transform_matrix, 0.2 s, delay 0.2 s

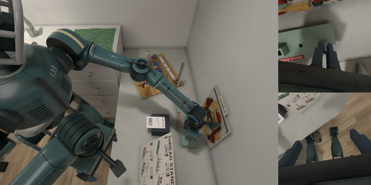R 399 -99 374, 0 0 -100, 0 -100 0, 110. L 665 199 82, 17 0 -99, 1 -100 0, 9. Base. Camera 553 -143 858, -26 51 -82, 91 41 -4
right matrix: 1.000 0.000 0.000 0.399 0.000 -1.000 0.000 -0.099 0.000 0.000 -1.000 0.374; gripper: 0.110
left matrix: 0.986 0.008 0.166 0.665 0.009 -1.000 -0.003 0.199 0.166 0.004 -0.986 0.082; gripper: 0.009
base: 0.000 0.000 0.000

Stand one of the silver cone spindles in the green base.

right matrix: 1.000 0.000 0.000 0.399 0.000 -1.000 0.001 -0.099 0.000 -0.001 -1.000 0.374
left matrix: 0.986 0.008 0.165 0.665 0.009 -1.000 -0.003 0.199 0.165 0.004 -0.986 0.071; gripper: 0.007
